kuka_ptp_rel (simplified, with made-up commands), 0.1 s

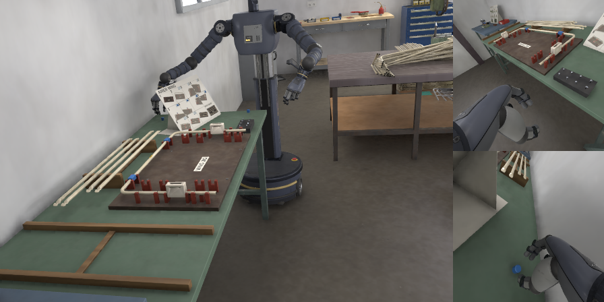R joints 12 48 -6 74 43 -50 10, 542 -541 860, 0 0 -100, 96 -27 0, 38, tips 15 20 124, 24 73 125, 7 73 125, -10 40 66, -21 39 60. L joints 51 39 -39 54 79 -65 -13, 658 323 952, -19 -32 -93, -96 28 10, 42, tips 15 -18 124, 23 -75 125, 7 -75 125, -10 -40 66, -22 -39 60. Torso joints 801. Base. Camera 2790 751 1562, -86 -34 -37, -32 94 -11

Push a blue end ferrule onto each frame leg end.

L: PTP_REL {A1 0.03, A2 -0.03, A3 -0.01, A4 -0.06, A5 0.00, A6 0.00, A7 -0.02}
L: GRIP(42.2)
